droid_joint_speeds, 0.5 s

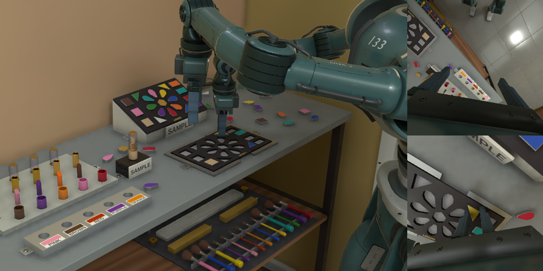R joints 29 63 -40 85 -112 80 5, 429 -454 862, 0 0 -100, 13 -99 0, 22. L joints 102 14 -92 82 -78 92 -112, 481 17 1125, 0 0 -100, 0 100 0, 110. Torso joints 478. Base. Camera 400 1348 1672, 4 -91 -42, -100 -6 3

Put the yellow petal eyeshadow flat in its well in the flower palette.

[0.02, 0.04, 0.02, 0.04, 0.03, 0.04, 0.00, 0.66, 0.00, 0.00, 0.00, 0.00, 0.00, 0.00, 0.00, 0.00, 0.000, 0.000, 0.000, 0.000]
